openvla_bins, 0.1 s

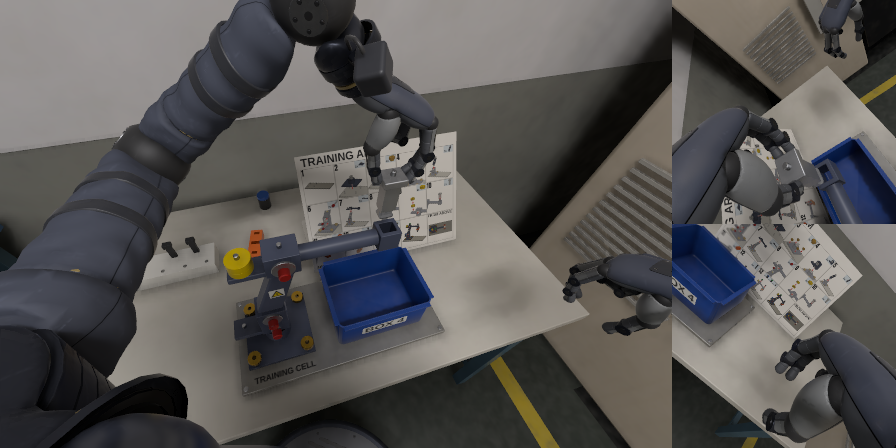R 390 129 430, 0 66 75, -43 -67 60, 41, tips 15 18 124, 23 75 125, 6 75 126, -10 40 66, -21 39 60. L 80 -70 392, -2 67 74, -96 19 -21, 30, tips 15 -23 124, 24 -68 126, 6 -68 125, -10 -43 56, -22 -42 50. Base. Head 19 48. Camera 650, 0 -66 -75

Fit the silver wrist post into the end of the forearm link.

128 128 128 128 128 128 109 128 128 128 128 128 128 128 128 128 128 128 128 128 128 128 130 129 129 128 128 128 41 128 128 128 128 128 128 128 128 128 128 128 128 128 128 128 128 128 128 128 128
